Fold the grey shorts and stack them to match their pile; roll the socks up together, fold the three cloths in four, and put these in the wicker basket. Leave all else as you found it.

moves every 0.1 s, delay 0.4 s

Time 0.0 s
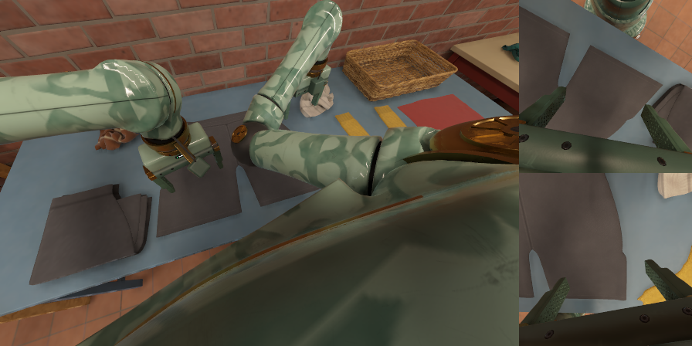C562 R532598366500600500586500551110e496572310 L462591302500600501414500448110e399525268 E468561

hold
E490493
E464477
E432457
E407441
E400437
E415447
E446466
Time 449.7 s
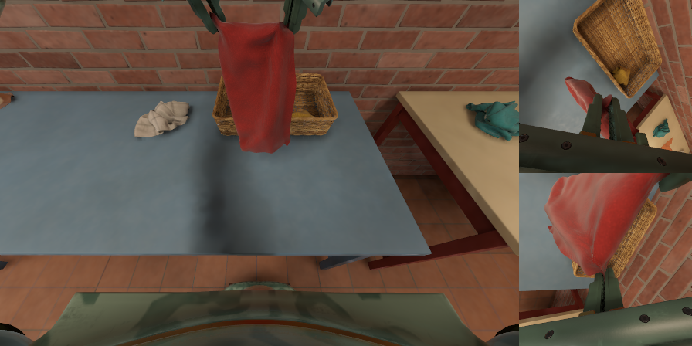C556 R514526350500583556439456566002e580493295 L481526350529588539572453551012e409518305 E500556

B500502500
B502507500
B503514500
B505522500
B506528500
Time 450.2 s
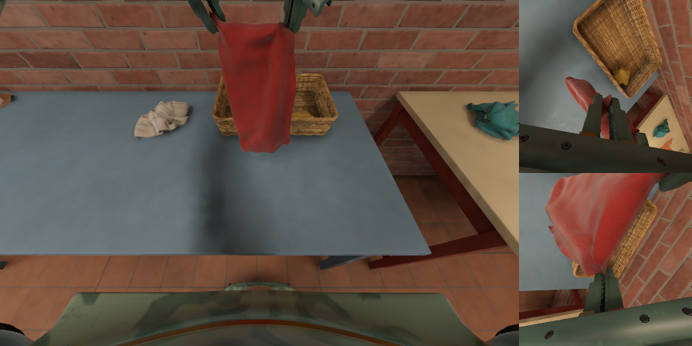C556 R514526350500583556439456566002e580493295 L481526350529588539572453551012e409518305 E500556

B507534500
B508540500
B510546500
B511551500
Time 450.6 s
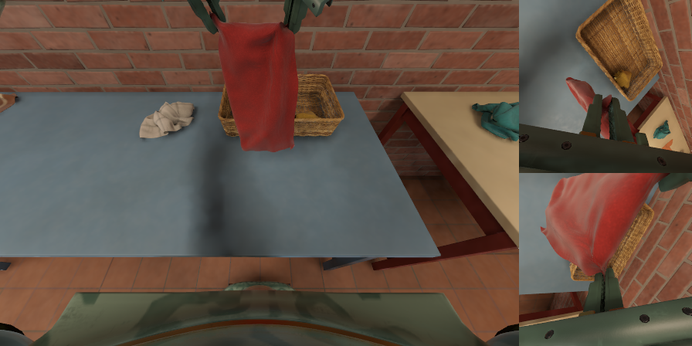C556 R514526350500583556439456566002e580493295 L481526350529588539572453551012e409518305 E500556

B512555500
B512559500
B513562500
B514566500
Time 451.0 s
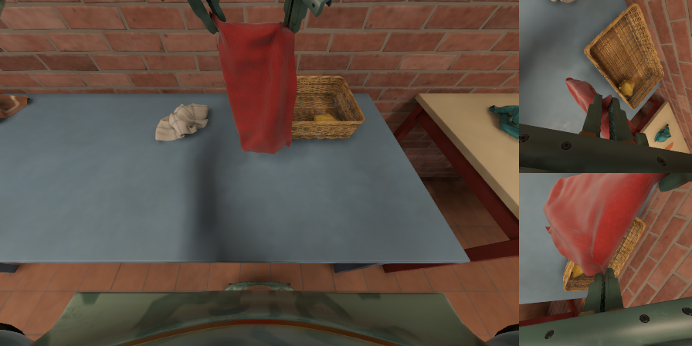C556 R514526350500583556439456566002e583493294 L481526350529588539572453551012e412518305 E500556

B515569500
B515570500
B515570500
B515570500
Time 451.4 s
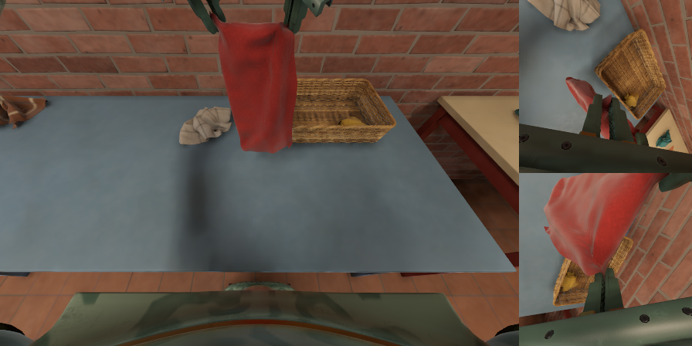C556 R514526350500583556439456566002e580493295 L481526350529588539572453551012e409518306 E500556

B515571500
B514569500
B514568500
B514565500
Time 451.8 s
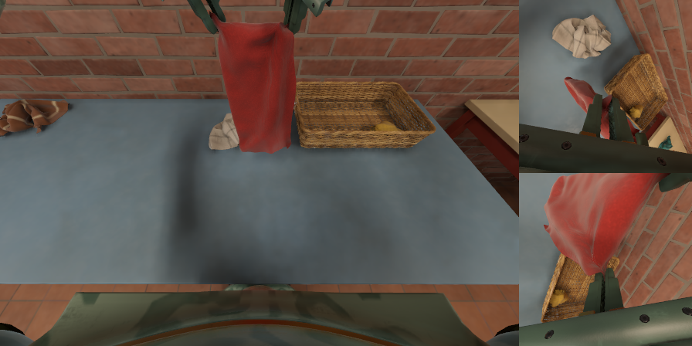C556 R514526350500583556439456566002e584493294 L481526350529588539572453551012e413518304 E500556

B513562500
B513559500
B512555500
B511550500
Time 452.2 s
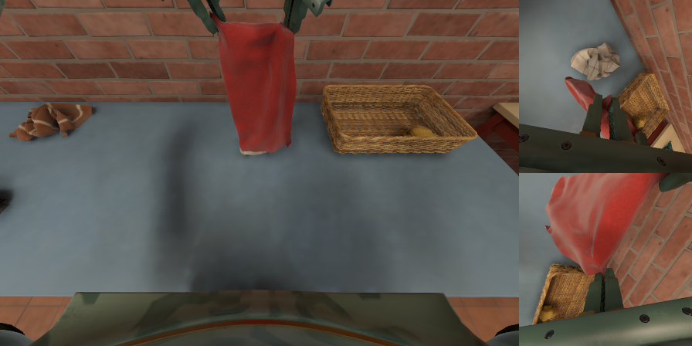C556 R514526350501583556439456566002e584493294 L481526350529587539572453551012e413518305 E500556

B509545500
B508539500
B507533500
B506527500
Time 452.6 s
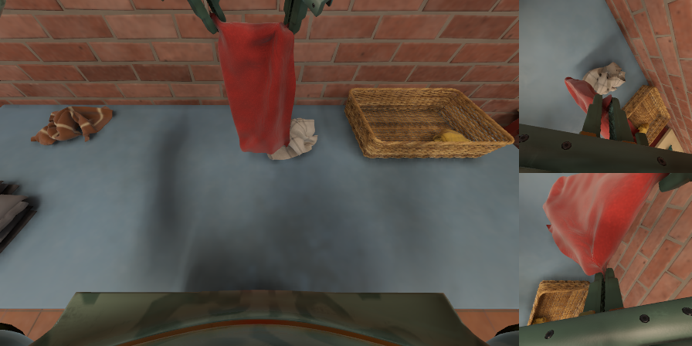C556 R514526350501583556439456566002e581493295 L481526350529587539572453551012e410518305 E500556

B504521500
B503513500
L501498498501500501500 B501506500
hold
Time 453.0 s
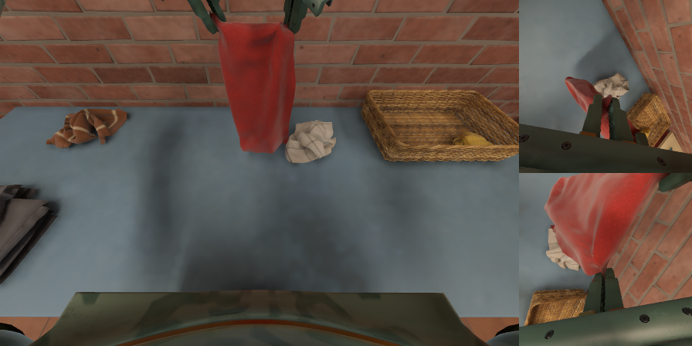C556 R514526350501583556439456566002e582493294 L481526350529587539572453551012e411518305 E500556

hold
L499499500
hold
hold
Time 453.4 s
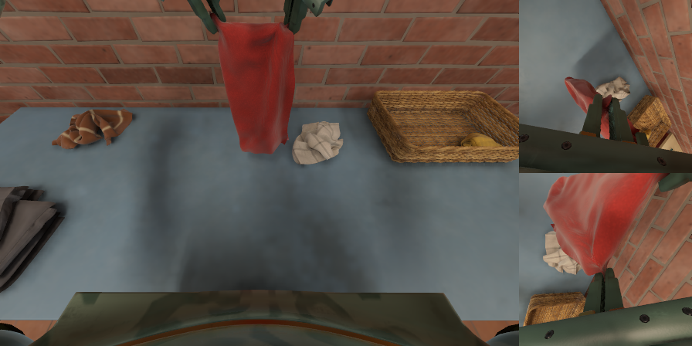C556 R514526350501583556439456566002e581493295 L481526350529587539572453551012e410518305 E500556

hold
R500499499500500500500 L500499499500500500500
hold
hold
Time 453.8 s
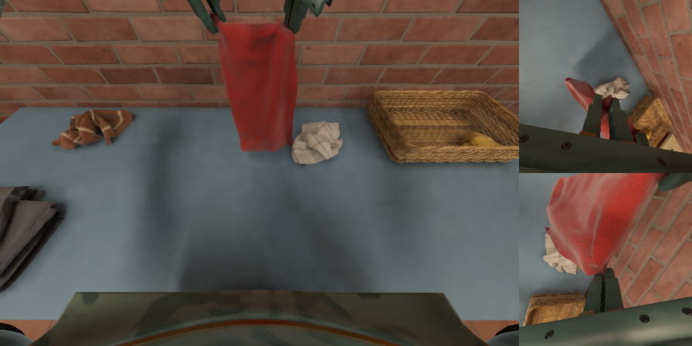C556 R514526350501583556439456566002e580493295 L481526350529587539572453551012e410518305 E500556

hold
hold
hold
hold
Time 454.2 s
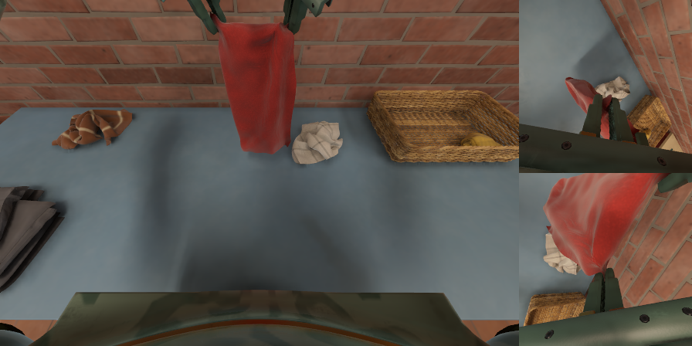C556 R514526350500583555439456566002e580493295 L481526350529587539572453551012e410518305 E500556

hold
hold
hold
hold
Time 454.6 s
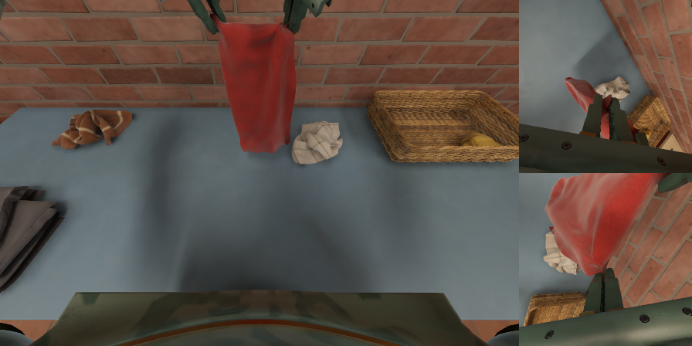C556 R514526350500583555439456566002e580493295 L481526350529587539572453551012e409518305 E500556

hold
hold
R501505510503500500500 L500505511503500500500
R501511521506500500500 L499511522505500500500
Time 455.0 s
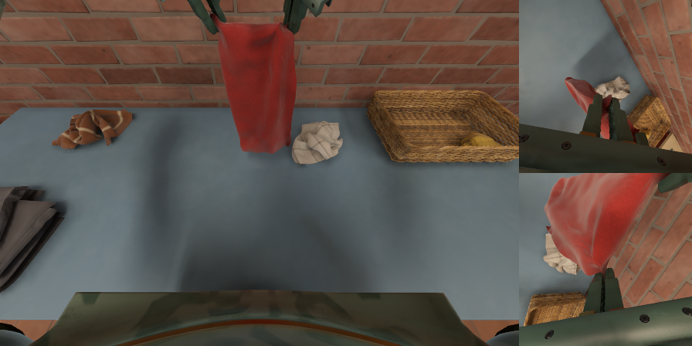C556 R514526350500583555439456566002e580493295 L481526350529587539572453551012e409518305 E500556

R501515526506500500500 L499515526506500500500
R501515525507500500500 L499514524507500501500
R500514521507500500500 L499514521507499501500
R501515518507500500500 L499515518507499500500
R501517517505500499500 L499516517505500500500
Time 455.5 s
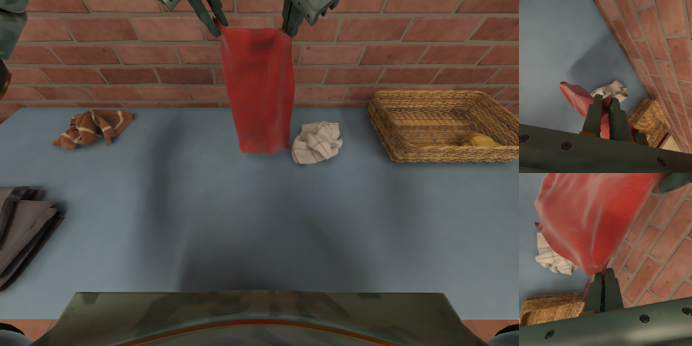C556 R514531357500580560439453564002e580498297 L481530358530585543572450548012e411523307 E500556

R501518516503500499500 L499517516503500500500
R501518515502500500500 L499519515502500500500
R501518513502500500500 L499519513502499501500
R501519510502500500500 L499519510502499501500
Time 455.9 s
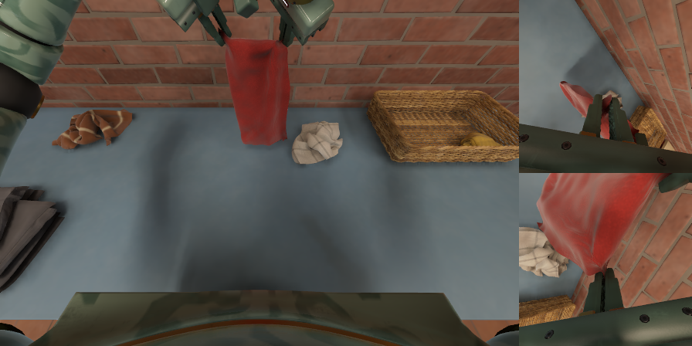C556 R514537365500575566439447560002e580503300 L482536365529581550572447544012e412529308 E500556

R500519506502500500500 L499518506502500500500
R500518498500500500500 L499518498500500500500
R501519490498500499500 L499519490
R501518482498500499500 L500519482498500500500
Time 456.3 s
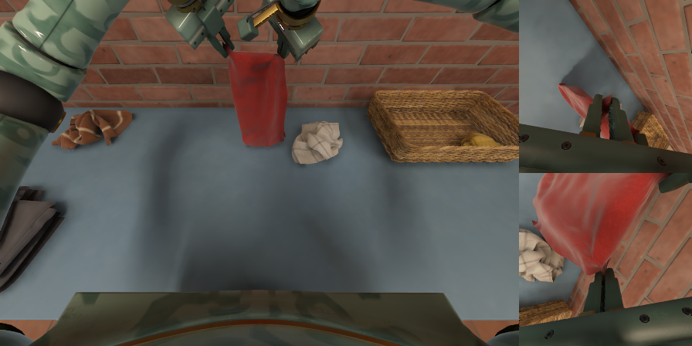C556 R514546371501573568439446558002e579510304 L482545372529580553572446543012e413538309 E500556

R501518476497500500500 L500519476496500500500
R501518474497500500500 L499518474496500501500
R501519473496500500500 L499518473496500501500
R501519475496501499500 L499518474496500500500
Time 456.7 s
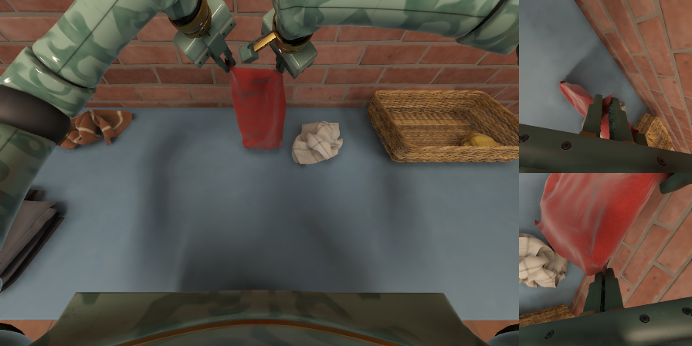C556 R514553369501574568439447559002e580513304 L482553370529580552572446543012e411542308 E500556

R501518476496501499500 L499519476496500500500
R501518476496500500500 L499518476496500501500
R502518476496500500500 L500517476497500501500e493509495
R501518476496500499500 L500518476497500501500e493511494
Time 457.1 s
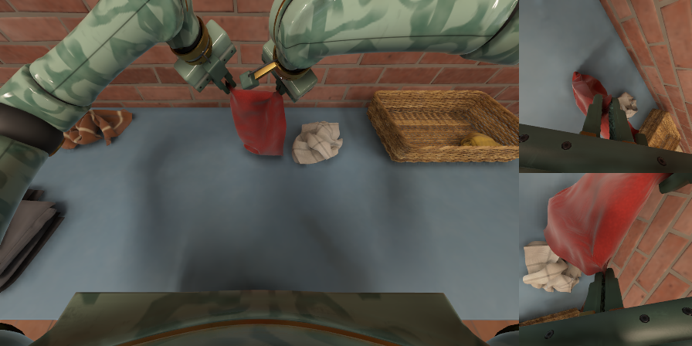C556 R514561358500577564439449561002e583514304 L481561359529583548572448546012e406545305 E500556

R501518476496500499500 L499518476496500500500
R501519475497500499500 L498519475496500500500
R501519476497500500500 L499519476496500501500
R501520476495500500500 L499520476495500501500
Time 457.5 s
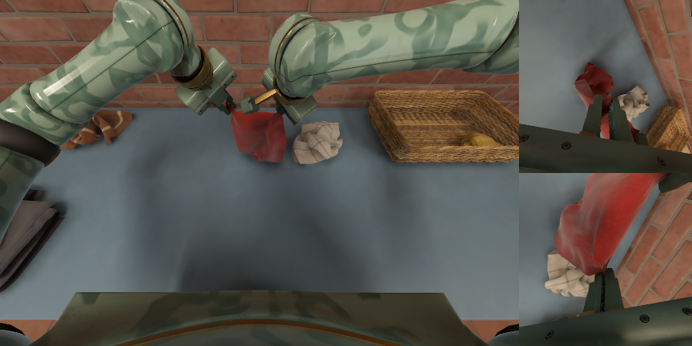C556 R514569349500580560439452564002e584515304 L481569349529585544572450548012e402549303 E500556

R501521476494500499500 L499521476494500500500
R501523475494500499500 L499523476494500500500
R501523476494500499500 L499523476494499501500
R501523476494500500500 L499523476494500501500
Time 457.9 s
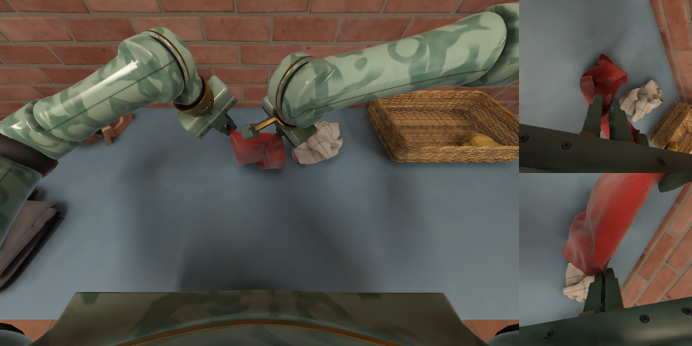C556 R514579337500583555439456566002e584517304 L481578338529588538573454551012e399554300 E500556

R501524476493500500500 L499523476494500501500
R501524476493500499500 L499524476494500500500
R501523475494500499500 L499523476494500500500
R501522475494500499500 L499522476493500501500
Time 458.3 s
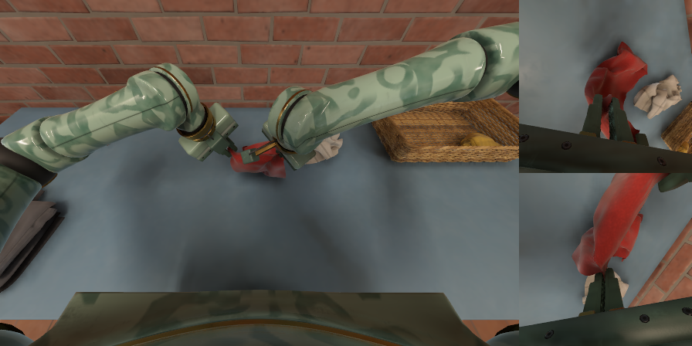C556 R514587329500587549439461569002e583520305 L481587329529590532572458555012e397557298 E500556

R501523475493500499500 L499522476493500501500
R501523476493500500500 L499523476494500501500e498515491
R501522476493500500500 L499522477494500500500e498516490
R501520476494500499500 L499520477494500500500
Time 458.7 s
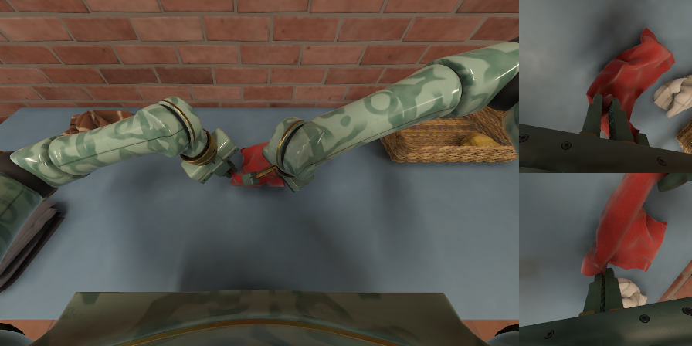C556 R513598318500591541439468572002e582525307 L481597319529593524572462558012e395562295 E500556

R501518476494500499500 L499519475493500501500
R501517474492500499500 L499517474492500501500
R502515473491500500500 L499514474491500500500
R501513473490500500500 L499513473491500500500
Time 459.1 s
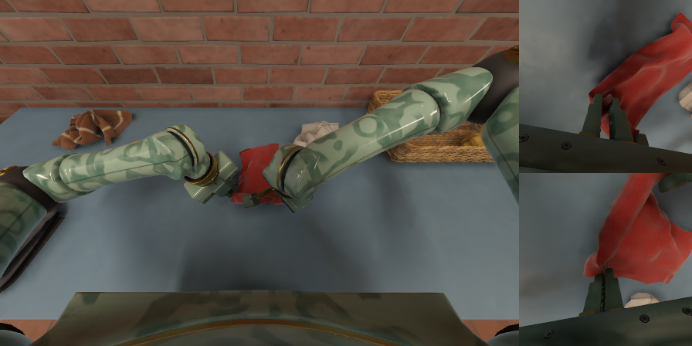C556 R513608307500595531439475576002e579532308 L481608308529595514572469562012e394569290 E500556

R501510475491500499500 L499510475491500501500
R501506483494500499500 L499506484494500501500
hold
hold
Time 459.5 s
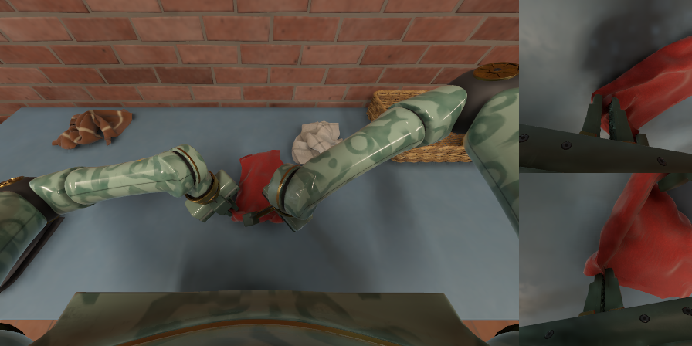C556 R513614298499598521439483578002e578536308 L481614298529596503572476565012e394572288 E500556

hold
hold
B496500500
B485500501
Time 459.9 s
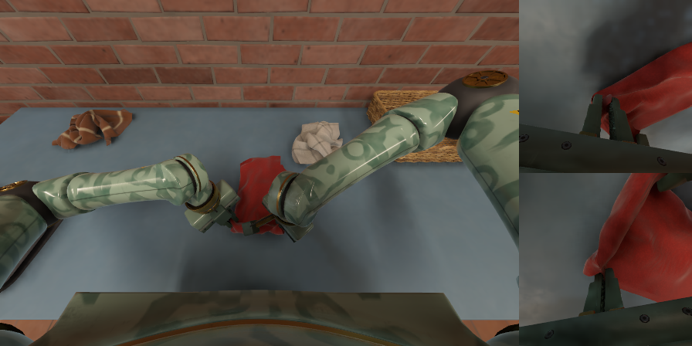C556 R513616292500599514440488579002e577539308 L481616293529596497572481566012e394574287 E500556

B469500501
B455500502
B448500502
B448500502
B452499502
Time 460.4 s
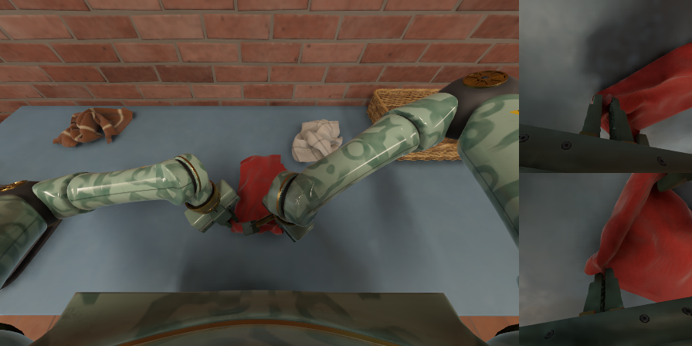C557 R513617292500599514440489579002e577539309 L481616292529596496572481566012e394573287 E500556

B462499502
B476500501
hold
hold
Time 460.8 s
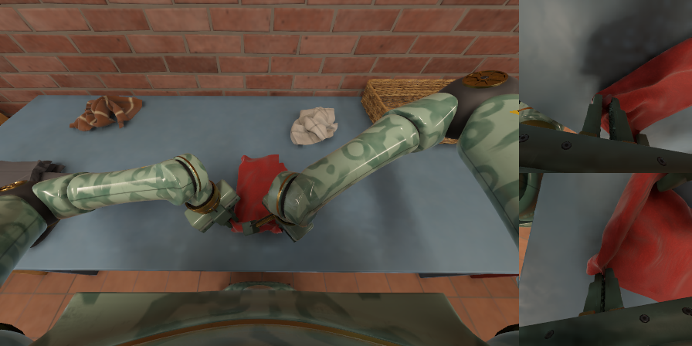C556 R513616292500599514440488579002e578539309 L481616293529596497572480566012e394574287 E500556

hold
hold
hold
hold
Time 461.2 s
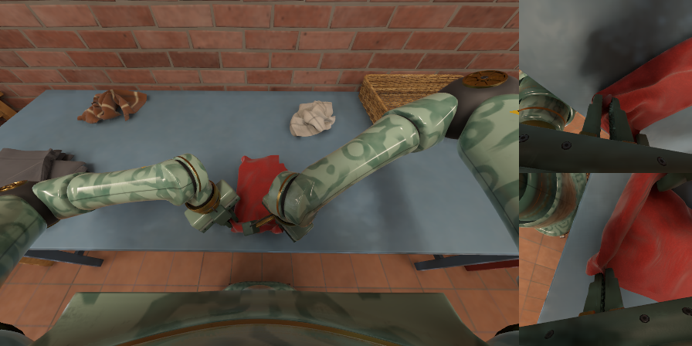C556 R513616293500599514440488579002e578539309 L481616293529596497572480566012e394574287 E500556

hold
R500490501499500500500 L500490501499500500500
R501481503497500500500 L500480503498500500500
R501479505497500499500 L499477506497501501500
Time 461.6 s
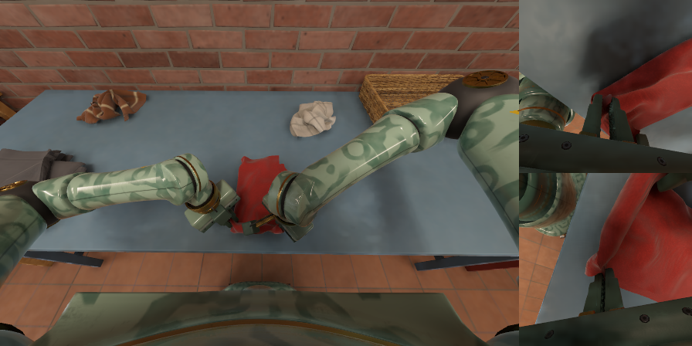C556 R513616292500599514440488579002e577539309 L481616293529596497572480566012e394574287 E500556

R501481507497500499500 L499479508496501501500
R501482509496500499500 L499481509496501500500
R501482510496500499500 L499481510497501500500
R501483511497500499500 L499482512497500501500
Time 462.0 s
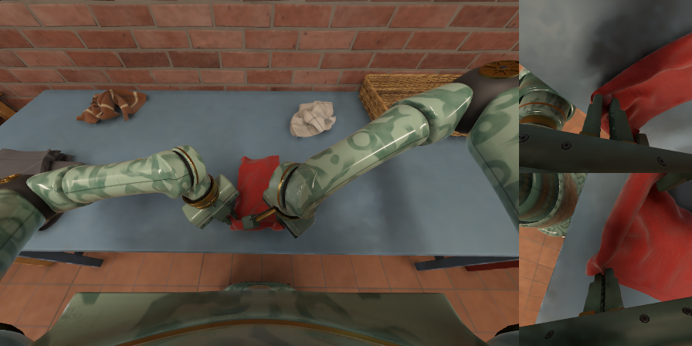C556 R513611293499599512440490579002e579536308 L481611294529596495572482567012e394571289 E500556

R501483513497500499500 L499483513496500501500
R501484515497500500500 L499484516495500500500
R501485517497500500500 L499485518495500500500
R501489519497500499500 L499488519496500501500
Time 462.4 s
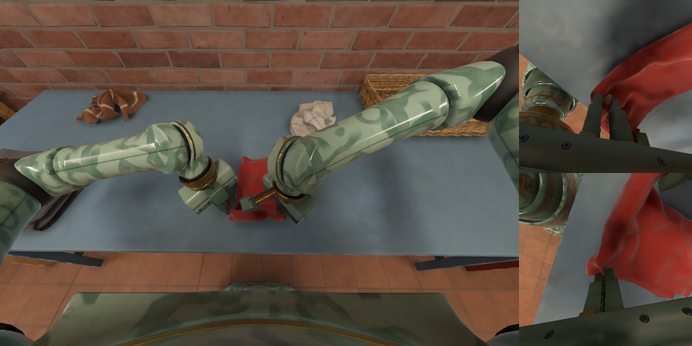C556 R513604297500600507440494580002e581530307 L481603298529595490573485567012e394564293 E500556

R501492520496500499500 L500491520495501501500
R501496521495500499500 L500495521494501500500
R501498523494500500500 L499498523494500500500
R501499524493499500500 L499499524494500500500
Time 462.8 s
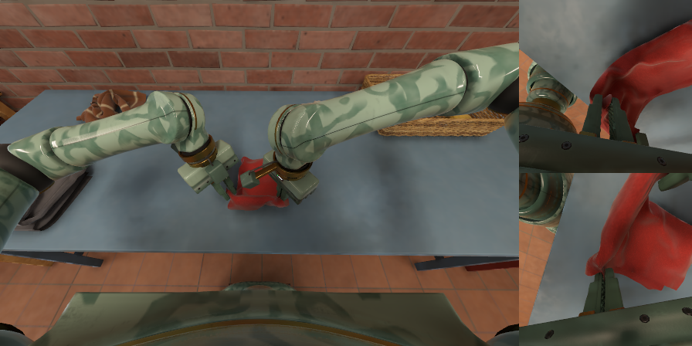C556 R513597304499600502440498580002e584526306 L481597305529594483573490568012e396559296 E500556

R501500525493499500500 L499499525493500500500
R501500525494500499500 L499500525493500501500
R501500524494500499500 L499500524494500501500
R501502522495500500500 L500501523496500501500
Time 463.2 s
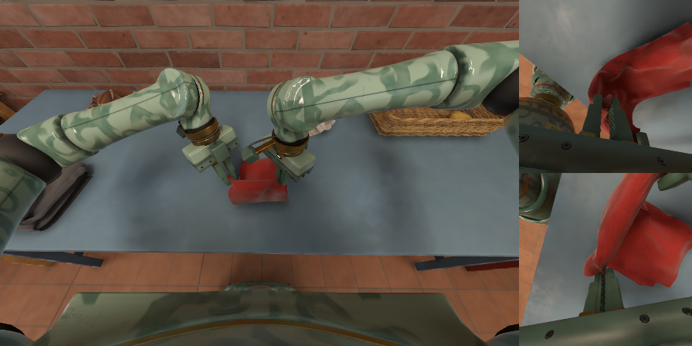C556 R514596313499600494440504580002e584526306 L481595314528592474573496568012e399557299 E500556

R500504521496500500500 L500503522498500500500
R501506521497500500500 L499506520498500500500
R500508519497499500500 L499509519498500500500
R501511519497499499500 L500511519498500501500
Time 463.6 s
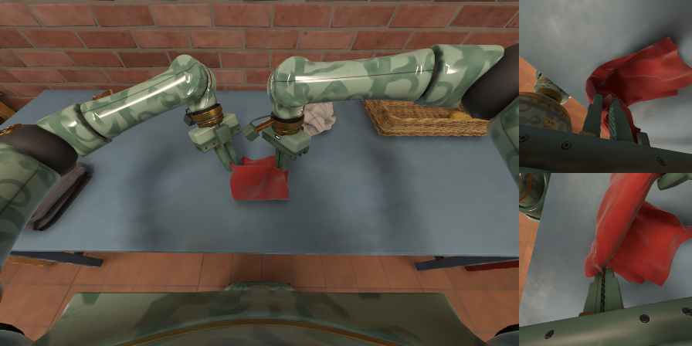C556 R514596324499599484440512579002e581529307 L481595324528589465573504568012e405555303 E500556

R501513519497500499500 L500513519498500501500
R501514518497500500500 L499514518
R500514518497500500500 L499514518499500500500
R500515518498500500500 L500514519498500500500
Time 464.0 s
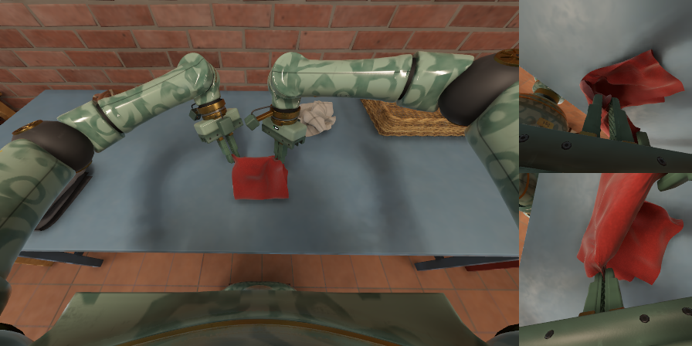C556 R514599332499598479440517578002e577533309 L481599333528588462573506568012e411555305 E500556

R500516518498500500500 L500516519
R501518519 L500518518499500501500
R500519518499499500500 L500519517498500501500
R500519516498499499500 L500519516498500500500
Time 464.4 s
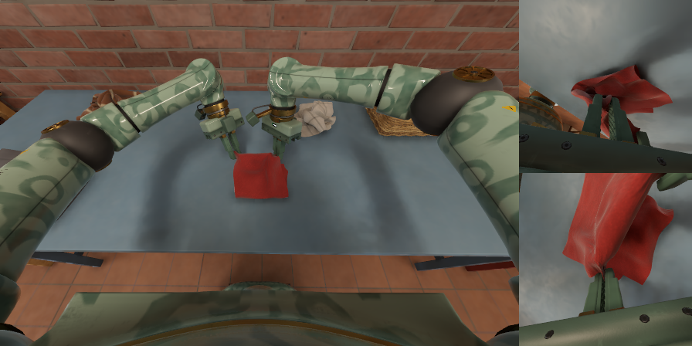C556 R514605340499596473440521577002e571538310 L482605341528587459573509568012e419557307 E500556

R500518515 L500518515499500500500
R500513511500500500500 L500514510
R501506505500500500500
hold
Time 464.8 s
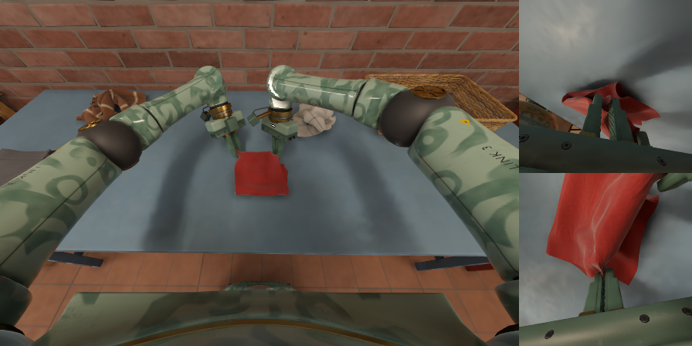C556 R514614349499595469440524576002e559547310 L482614350528585455573512567012e435558309 E500556

hold
hold
L500500500
R502501501 L500500501
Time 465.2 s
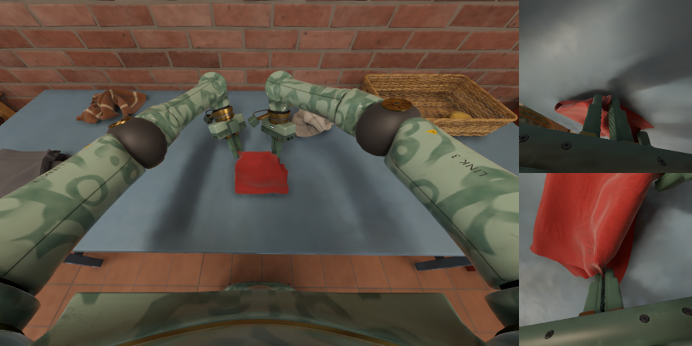C556 R515618352499595469440524576002e553550309 L482617352528585455573512567012e444557309 E500556

R504505503 L500501502e528491500
R504505503 L500502501e531491499
Le516495500
R502500500
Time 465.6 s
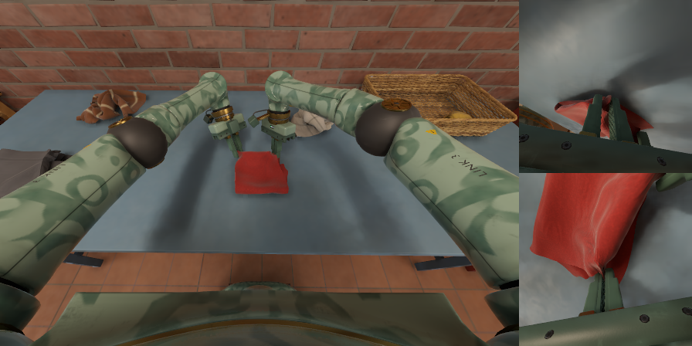C556 R515618352499595469440524576002e553550309 L482617352528585455573512567012e444557309 E500556

hold
R502500500
hold
hold
